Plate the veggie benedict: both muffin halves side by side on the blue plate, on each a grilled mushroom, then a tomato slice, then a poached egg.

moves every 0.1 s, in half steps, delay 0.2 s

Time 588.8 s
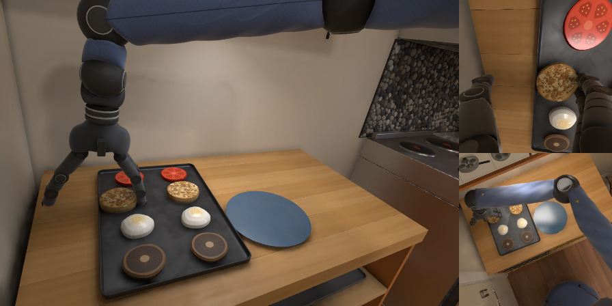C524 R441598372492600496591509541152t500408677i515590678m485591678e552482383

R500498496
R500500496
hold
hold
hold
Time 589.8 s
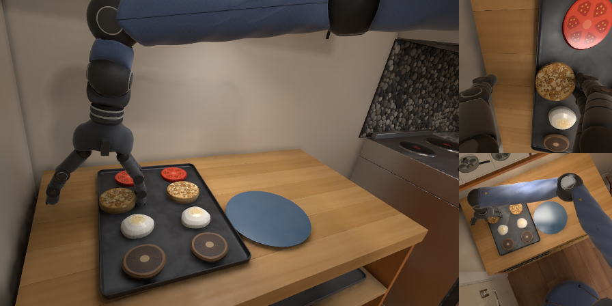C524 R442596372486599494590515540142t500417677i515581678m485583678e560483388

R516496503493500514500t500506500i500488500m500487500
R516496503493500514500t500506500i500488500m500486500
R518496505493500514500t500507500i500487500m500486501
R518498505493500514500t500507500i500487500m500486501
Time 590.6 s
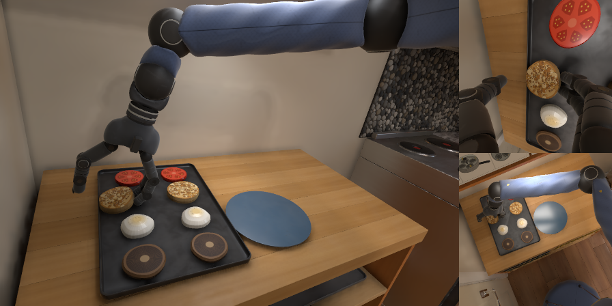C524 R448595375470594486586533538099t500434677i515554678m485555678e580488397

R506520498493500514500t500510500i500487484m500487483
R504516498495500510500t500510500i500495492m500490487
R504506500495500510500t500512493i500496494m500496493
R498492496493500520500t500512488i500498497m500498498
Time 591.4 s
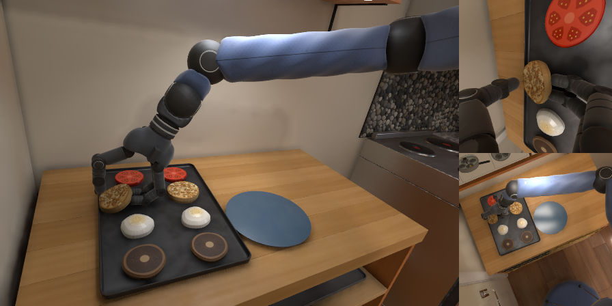C524 R449597375448582477575557534048t500463663i515533660m485533660e602500402

R486490493493500516500t500501497m500500501
R484494491t500501497i500498500m500499500
R488498491t500502496i500501500m500501500
R492498494t500501497i500501500
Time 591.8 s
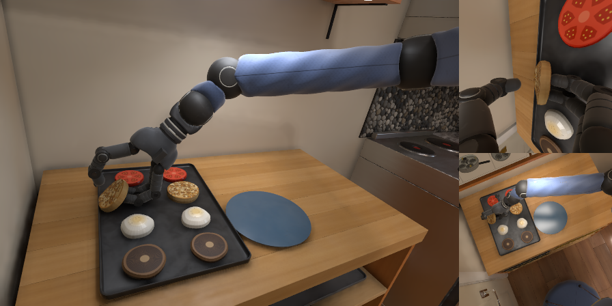C524 R447594374437573472567568530047t500463663i515533660m485532661e607504401

R498498496t500502497i500501500
hold
hold
R504502498t500502500i500496500m500495500
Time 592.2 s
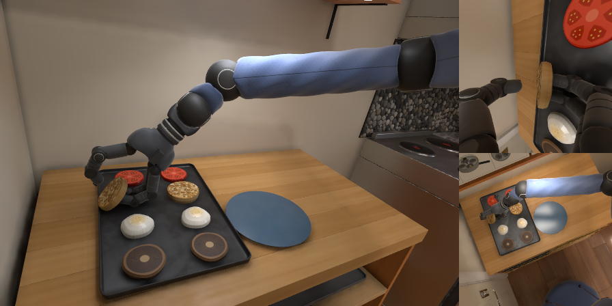C524 R445594374437572472566569529045t500465659i515533660m485533661e606505401

R508506500t500511500i500488500m500487500
R510508501t500513500i500488500
R510506501t500511500i500488500m500487499
R506504500t500508500i500495500m500494499
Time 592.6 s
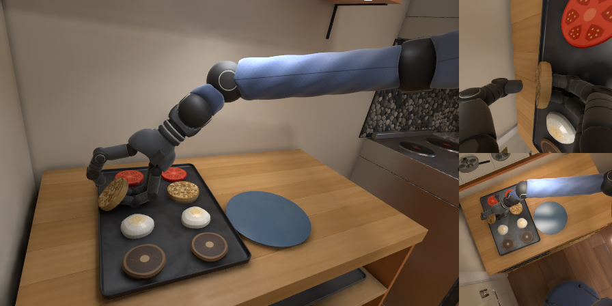C524 R446595374437572472566569529038t500469659i515529660m485529661e607505401

R504500500t500506500i500495500m500495500
Rt500495500i500499500m500499500
R502496498t500496499i500497499m500497499
R502492498t500497499i500496499m500496499
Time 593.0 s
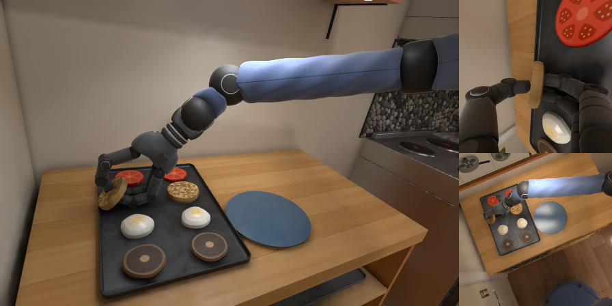C524 R448596375437572472566569529014t500482659i515519660m485517660e608506401

R502486498
R504478498500500502500i500498500m500498500
R504470498t500501500i500499500m500499500
R502464498i500499500m500499500
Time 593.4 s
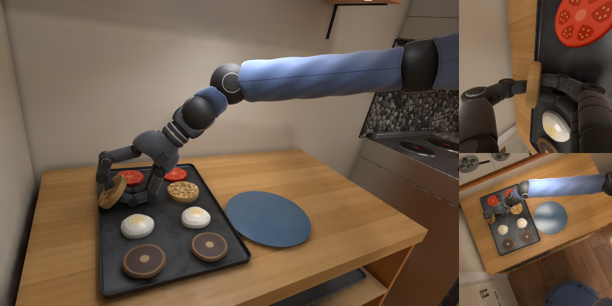C524 R448595375437572472566569529015t500477658i515515659m485514659e609505401

R504460498498500502500
R530468502498502502500t500501500
R560476509500504500500t500502500i500499500m500499500
R585482513500508500500
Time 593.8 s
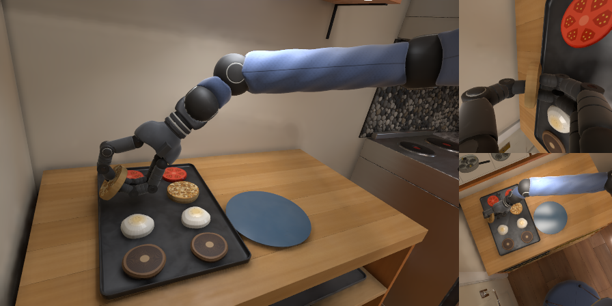C524 R449588375435571471565571528013t500478658i515515660m485513660e614502403

R601488514500514500500i500498500m500498500
R607496516500516500500e612490504
R607498516500516500500t500501500
R605498516498516500500
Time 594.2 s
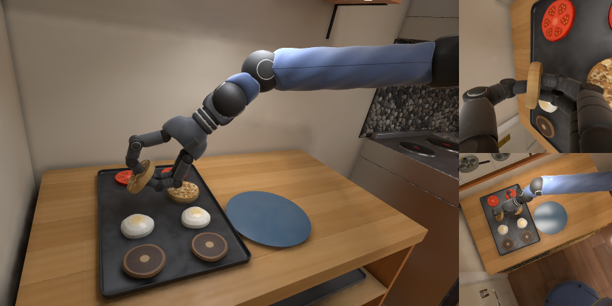C524 R468585379433571477567570523011t500479658i515514660m485512660e635500405

R607498516498516500500t500502500i500499500m500499500
R607498516500516500500
R607496516500516500500
R607498516500518500500i500498500m500498500
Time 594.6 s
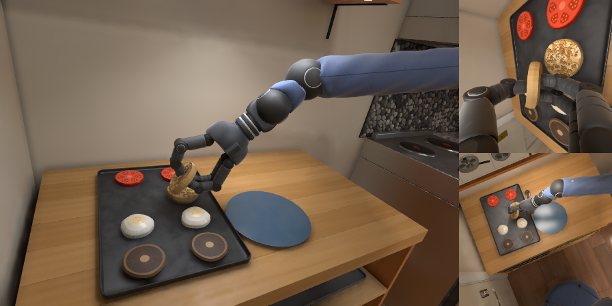C524 R488585382431571484569570516010t500480658i515513660m485512660e653498404

R607498518500518500500
R607500516500516500500e606470470
R605500516500516500500e600466467
R599504516498514500500e590468467
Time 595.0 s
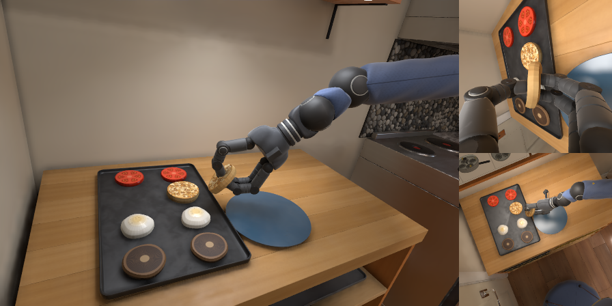C524 R514585388430571495571570506008t500481659i515512660m485511660e682492397

R587508513498514500500e578472468
R566512510500510500500
R544510506502508500500
R522504501
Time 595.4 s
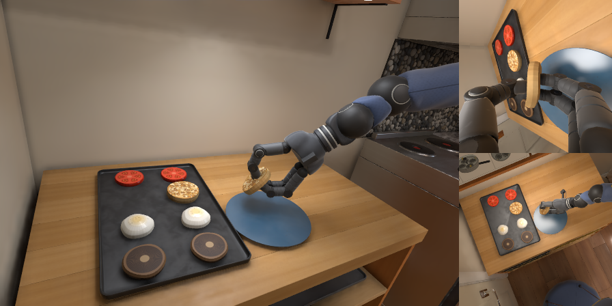C524 R534587391430571502571570498008t500481659i515512660m485510660e698486391

hold
hold
hold
hold
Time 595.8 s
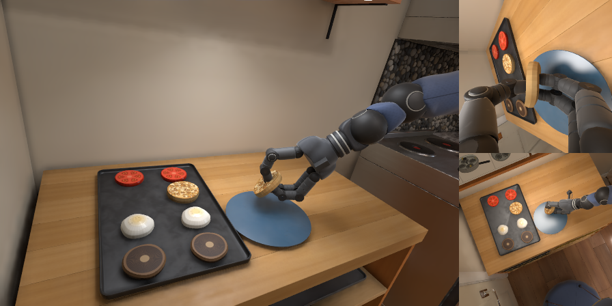C524 R538588392430571504571571497008t500481659i515512660m485510660e700486390

R496510496
R492522496
R492526496
R496520498
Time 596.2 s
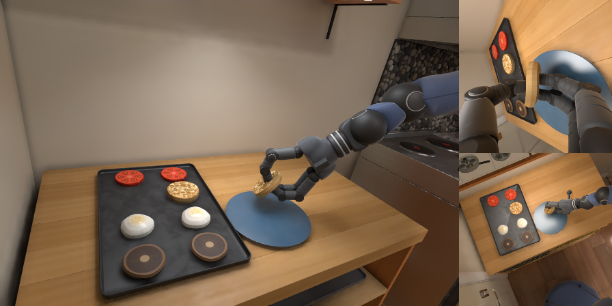C524 R538589392430571504571570497008t500481659i515512660m485510660e700486390

R502516498
R506512496
R506506496
hold
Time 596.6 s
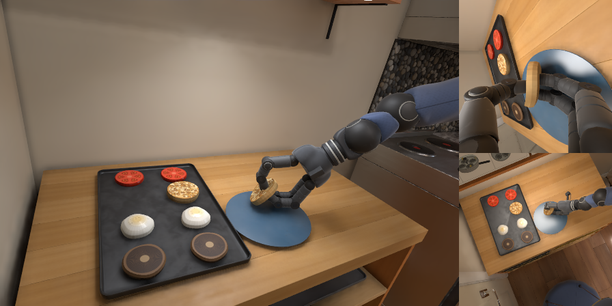C524 R537594392430571504571570496008t500481659i515512660m485510660e698489390

hold
hold
R494486496498500492500t500497503i500504503m500504503
R492474496499500484500t500481513i500524514m500525514
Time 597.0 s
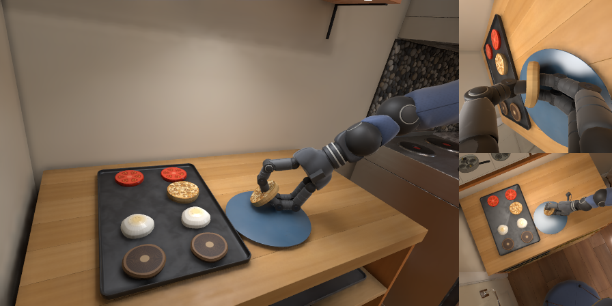C524 R537595392430571504571570496008t500481659i515512660m485510660e698489390

R496472498499500476500t500460517i500543517m500548518
R502478496498500470500t500451513i500548513m500553513
R504486496498500464500t500465505i500535504m500536504
R502496498498500460500i500522500m500524499
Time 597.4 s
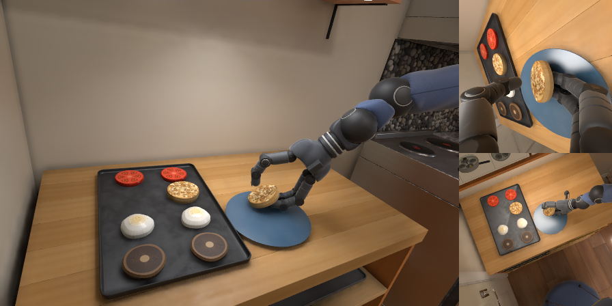C524 R537591391441580503580559496081t500445676i515549678m485548678e692488394

R494508498498500460500t500494499i500521499m500524498e400504539
R488514497498500462500t500497500i500520499m500523498e390502538
R486516497498500464500t500497500i500519498m500520497
R490516497500500470500t500499500i500515498m500517497
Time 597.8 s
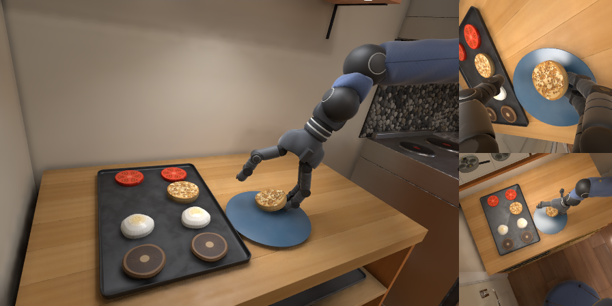C524 R537591392464593502593536495120t500427676i515569678m485569678e673487401

R498510496499500480500i500511498
R508500496501500490500m500502500
R514488495500500500500i500502499m500491502
R514474495502500508500i500493501m500489502
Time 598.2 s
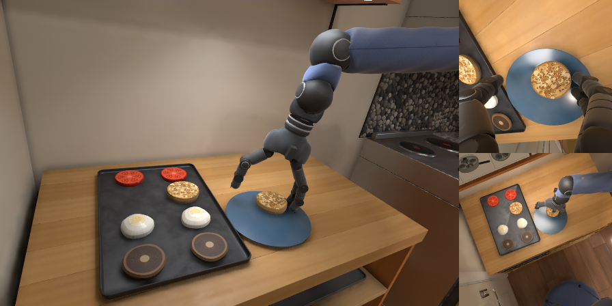C524 R536593392479598501598521495135t500426677i515582677m485585676e660488404

R512468495501500512500i500490501m500491501
R508468496501500512500i500492502m500495501
R502478496500500508500
hold
